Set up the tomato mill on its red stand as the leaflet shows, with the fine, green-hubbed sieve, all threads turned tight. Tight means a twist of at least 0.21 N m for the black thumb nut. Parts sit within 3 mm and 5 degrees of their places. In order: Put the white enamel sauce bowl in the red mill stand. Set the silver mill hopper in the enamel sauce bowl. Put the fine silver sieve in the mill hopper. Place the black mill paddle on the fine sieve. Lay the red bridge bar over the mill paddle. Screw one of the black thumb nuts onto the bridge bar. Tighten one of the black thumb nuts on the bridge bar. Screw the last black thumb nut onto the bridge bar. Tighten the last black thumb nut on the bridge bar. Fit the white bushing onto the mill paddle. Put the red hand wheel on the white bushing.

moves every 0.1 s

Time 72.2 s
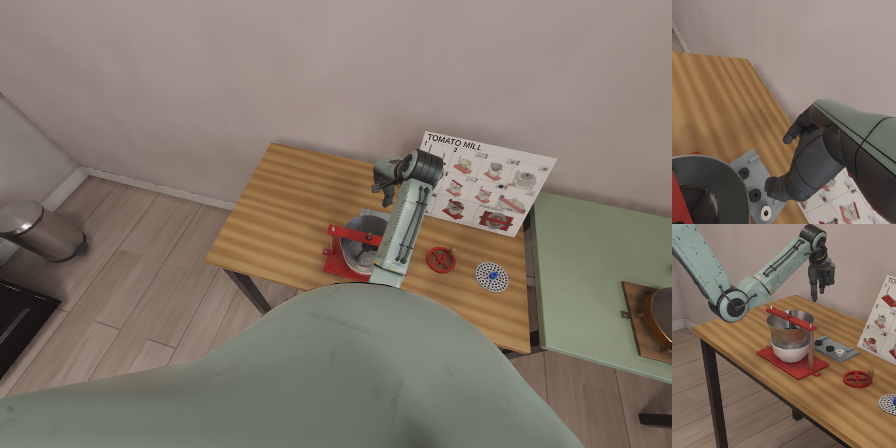C559 R535682387499600499476501597040t520516649i520597650m508552590r486548580e518659286

R495534511501484500500
R496531507501483500500t500508500i500491500m500500497r500500497
R498531504501483500500t500501500i500499500m501500500r500500499
R498534503501483500500t500504500i500496500m501500500
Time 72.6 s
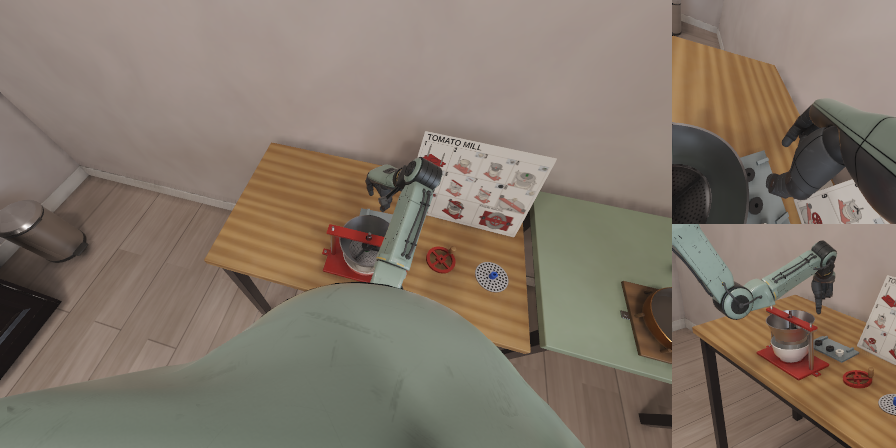C559 R534697390500600499452501588033t520520649i520592650m508552588r486548578e520657289

R498539502501482500500t500497500i500503500m500500502r500500502
R499543502501483500500t500498500
R500546501501485500500
R500545500501487500500
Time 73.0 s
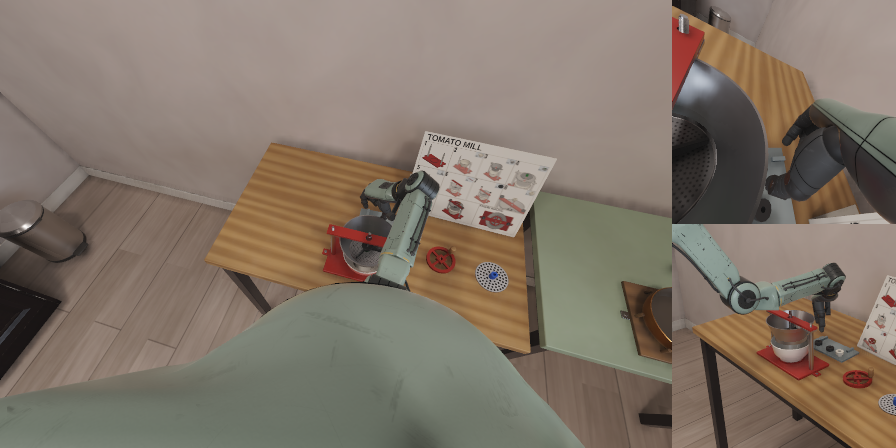C559 R534716391500600500431500573036t520518649i520594650m508552590r486548580e523654294

R500536499500491500500
R500526499500495499500
R499514500501498499500
R499504500
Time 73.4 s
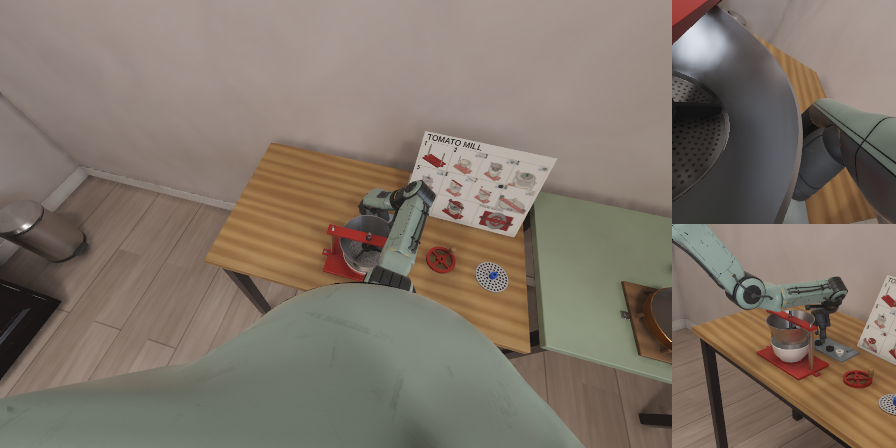C559 R534726391500600500426500568036t520518649i520594650m508552590r486548580e525651298

hold
hold
R500507500t500502500i500499500
R500514500t500505500i500495500
